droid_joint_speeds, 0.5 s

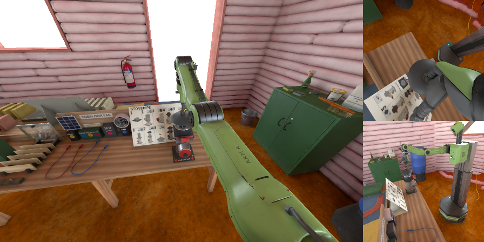R joints 88 4 29 -109 162, 743 -216 411, 69 14 -71, -68 -21 -70, 38, tips 15 -12 123, 20 42 63, 5 40 64, -12 102 121. Torso joints 721. Base. Head -18 36. Camera 133 -27 732, 77 -24 -59, -30 -95 0

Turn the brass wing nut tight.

[0.02, 0.01, 0.02, -0.07, -1.62, 0.60, 0.000, 0.000, 0.000, 0.000, 0.000, 0.000, 0.000, 0.000, 0.000, 0.001, 0.007, 0.001, 0.000, 0.000, 0.000, 0.000, 0.00, 0.00]
